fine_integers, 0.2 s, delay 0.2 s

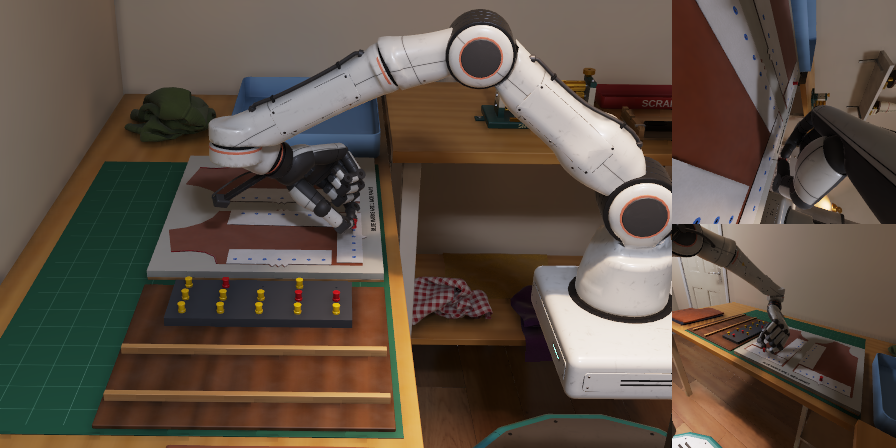R 502 -153 46, -71 18 -68, -25 -97 0, 0, tips 24 53 155, 26 79 157, 9 64 89, -14 61 80, -31 60 72. Base. Camera 547 1293 785, -1 -89 -46, -100 0 1
50168,-15282,4612,-27712,3480,11986,0,2411,5266,15454,2592,7891,15684,930,6400,8927,-1421,6095,7968,-3104,5957,7231,0,0,0

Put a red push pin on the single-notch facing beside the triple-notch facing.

50020,-15242,4440,-27715,3481,12003,59,2501,5969,15145,2714,7214,15332,928,6402,8919,-1459,6081,7925,-3036,5943,7222,-4,-5,-4
